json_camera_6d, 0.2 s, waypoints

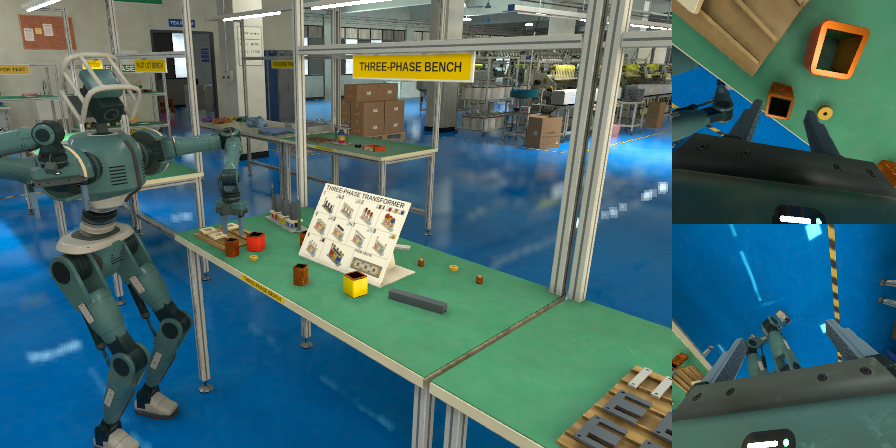R -751 -39 1394, 0 95 31, -80 19 -57, 110. L -390 28 1929, 0 95 31, 94 10 -33, 59. Base. Camera 1506, 0 -95 -30
{"right": {"position": [-0.751, -0.039, 1.394], "rotation": [0.599, 0.250, -0.761, -0.801, 0.190, -0.568], "gripper": 0.110}, "left": {"position": [-0.390, 0.028, 1.929], "rotation": [0.345, -0.289, 0.893, 0.939, 0.101, -0.330], "gripper": 0.059}, "base": [0.000, 0.000, 0.000]}

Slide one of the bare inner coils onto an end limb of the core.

{"right": {"position": [-0.751, -0.039, 1.394], "rotation": [0.599, 0.250, -0.761, -0.801, 0.190, -0.568], "gripper": 0.110}, "left": {"position": [-0.397, 0.029, 1.925], "rotation": [0.345, -0.288, 0.893, 0.939, 0.099, -0.330], "gripper": 0.059}, "base": [0.000, 0.000, 0.000]}
